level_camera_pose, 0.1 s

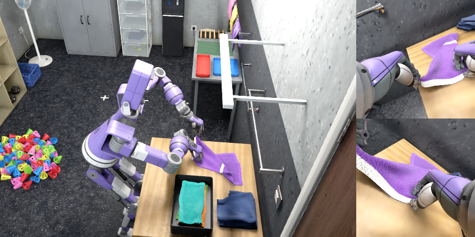R 156 1594 1438, 3 100 -1, 98 -3 -18, 13, tips 15 32 125, 21 59 126, 4 61 125, -13 60 122. L 171 1528 1598, 6 96 -27, -99 9 9, 0, tips 15 -37 126, 22 -53 126, 9 -51 126, -13 -47 122. Base. Camera 2391, 1 66 75, 100 -2 0
R539898609503600499598497482013t500500500i500500500m500500500r500500500 L543882650506596473401509509000t500500500i500500500m500500500r500500500 B500500500

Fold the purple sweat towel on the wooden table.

R540899609503600499598497482004t500505500i500493499m500495500r500494500 Lt504459479i497523489m497513494
